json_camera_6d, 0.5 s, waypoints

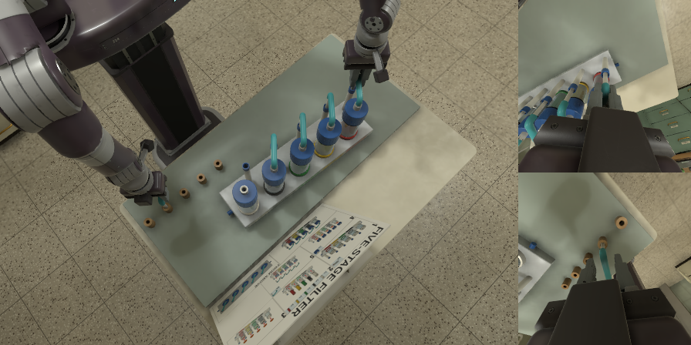R -266 61 941, 5 33 94, -100 7 2, 36. L 250 -236 919, 5 36 93, 100 -2 -5, 13. Base. Camera 1854, -4 -32 -95
{"right": {"position": [-0.266, 0.061, 0.941], "rotation": [0.061, 0.942, -0.330, -0.997, 0.072, 0.023], "gripper": 0.036}, "left": {"position": [0.250, -0.236, 0.919], "rotation": [0.001, -0.931, 0.364, 0.999, -0.018, -0.051], "gripper": 0.013}, "base": [0.000, 0.000, 0.000]}

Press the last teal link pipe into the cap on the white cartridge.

{"right": {"position": [-0.260, 0.068, 0.966], "rotation": [0.078, 0.941, -0.329, -0.996, 0.088, 0.016], "gripper": 0.036}, "left": {"position": [0.251, -0.236, 0.917], "rotation": [0.003, -0.933, 0.361, 0.999, -0.017, -0.051], "gripper": 0.000}, "base": [0.000, 0.000, 0.000]}
